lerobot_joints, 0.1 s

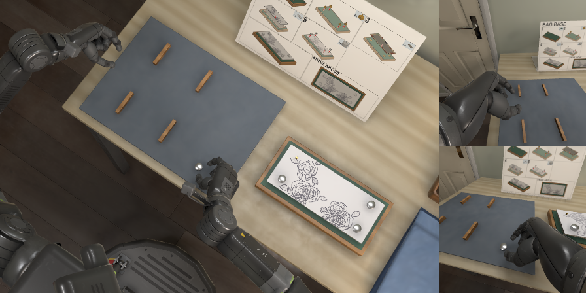R joints 54 31 -77 120 17 -68 105, 426 34 47, 5 56 -82, 100 -9 1, 17, tips 15 25 125, 15 69 125, 7 43 74, -10 40 66, -22 39 60. L joints 26 60 -1 106 71 -71 44, 506 359 192, 15 -55 -82, -96 -27 0, 17, tips 15 -25 125, 15 -69 125, 6 -43 74, -10 -40 66, -21 -39 59. Torso joints 269. Base. Camera 165 -166 1498, 22 14 -97, 57 -82 1
{"right_j1.pos": 54.0, "right_j2.pos": 31.4, "right_j3.pos": -77.2, "right_j4.pos": 120.2, "right_j5.pos": 17.2, "right_j6.pos": -67.6, "right_j7.pos": 104.7, "right_grip.pos": 17, "right_thumb_x.pos": 15.0, "right_thumb_y.pos": 24.8, "right_thumb_z.pos": 124.5, "right_index_x.pos": 15.1, "right_index_y.pos": 69.3, "right_index_z.pos": 125.3, "right_middle_x.pos": 6.6, "right_middle_y.pos": 43.4, "right_middle_z.pos": 73.9, "right_ring_x.pos": -9.9, "right_ring_y.pos": 40.0, "right_ring_z.pos": 65.9, "right_little_x.pos": -21.6, "right_little_y.pos": 38.8, "right_little_z.pos": 59.7, "left_j1.pos": 26.4, "left_j2.pos": 59.7, "left_j3.pos": -0.8, "left_j4.pos": 106.0, "left_j5.pos": 71.1, "left_j6.pos": -70.7, "left_j7.pos": 44.5, "left_grip.pos": 17, "left_thumb_x.pos": 15.3, "left_thumb_y.pos": -24.5, "left_thumb_z.pos": 124.7, "left_index_x.pos": 15.0, "left_index_y.pos": -69.3, "left_index_z.pos": 125.3, "left_middle_x.pos": 6.2, "left_middle_y.pos": -43.3, "left_middle_z.pos": 74.0, "left_ring_x.pos": -9.7, "left_ring_y.pos": -40.3, "left_ring_z.pos": 65.7, "left_little_x.pos": -21.0, "left_little_y.pos": -39.1, "left_little_z.pos": 59.2, "t1.pos": 269.4, "forward.pos": 0.0, "left.pos": 0.0, "turn_left.pos": 0.0}

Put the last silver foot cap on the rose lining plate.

{"right_j1.pos": 53.8, "right_j2.pos": 30.9, "right_j3.pos": -77.3, "right_j4.pos": 119.7, "right_j5.pos": 16.9, "right_j6.pos": -67.4, "right_j7.pos": 104.7, "right_grip.pos": 17, "right_thumb_x.pos": 14.9, "right_thumb_y.pos": 25.0, "right_thumb_z.pos": 124.5, "right_index_x.pos": 14.3, "right_index_y.pos": 68.7, "right_index_z.pos": 125.2, "right_middle_x.pos": 6.6, "right_middle_y.pos": 43.5, "right_middle_z.pos": 74.1, "right_ring_x.pos": -9.9, "right_ring_y.pos": 40.2, "right_ring_z.pos": 65.4, "right_little_x.pos": -21.0, "right_little_y.pos": 39.5, "right_little_z.pos": 58.9, "left_j1.pos": 26.4, "left_j2.pos": 59.7, "left_j3.pos": -0.8, "left_j4.pos": 106.0, "left_j5.pos": 71.1, "left_j6.pos": -70.7, "left_j7.pos": 44.5, "left_grip.pos": 17, "left_thumb_x.pos": 15.2, "left_thumb_y.pos": -24.6, "left_thumb_z.pos": 124.7, "left_index_x.pos": 14.8, "left_index_y.pos": -68.9, "left_index_z.pos": 125.2, "left_middle_x.pos": 5.9, "left_middle_y.pos": -43.5, "left_middle_z.pos": 73.4, "left_ring_x.pos": -9.8, "left_ring_y.pos": -39.6, "left_ring_z.pos": 65.5, "left_little_x.pos": -20.6, "left_little_y.pos": -39.1, "left_little_z.pos": 59.1, "t1.pos": 269.4, "forward.pos": 0.0, "left.pos": 0.1, "turn_left.pos": 0.0}
